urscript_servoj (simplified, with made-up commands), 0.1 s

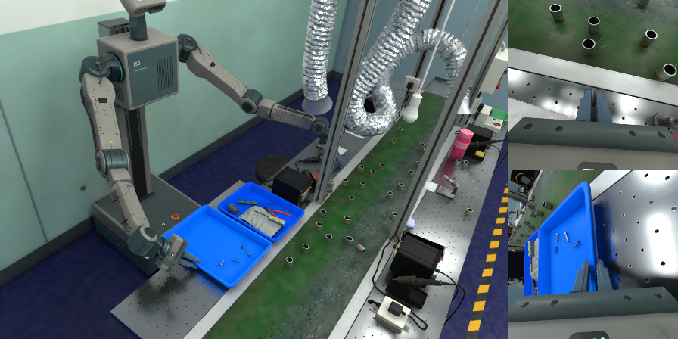R joints 56 24 26 63 -74 -22, 825 -412 30, 47 61 -64, 4 -74 -67, 11. L joints 56 19 32 13 -49 -5, 882 506 23, 63 14 -77, 22 -98 0, 7. Torso joints 669. Camera 1441 -999 1062, -46 66 -59, 77 63 9
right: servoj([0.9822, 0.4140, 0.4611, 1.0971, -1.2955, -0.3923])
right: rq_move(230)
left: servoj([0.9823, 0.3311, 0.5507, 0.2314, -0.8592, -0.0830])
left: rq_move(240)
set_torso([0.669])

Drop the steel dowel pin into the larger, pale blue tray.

right: servoj([0.9849, 0.4127, 0.4548, 1.0941, -1.2937, -0.3939])
right: rq_move(238)
left: servoj([0.9111, 0.3353, 0.7538, 0.2562, -0.9582, -0.0625])
left: rq_move(255)
